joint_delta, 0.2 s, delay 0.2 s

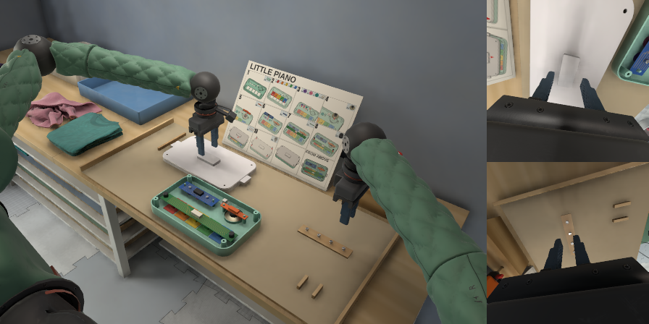R joints 107 58 -101 110 99 -90 -42, 726 -314 130, 0 0 -100, -100 -6 0, 22. L joints 106 46 -106 108 -81 82 -27, 750 196 78, 0 -1 -100, -100 -7 0, 51. Torso joints 460. Camera 33 -596 802, 60 54 -59, 67 -74 1

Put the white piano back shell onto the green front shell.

L499500498500496500499500
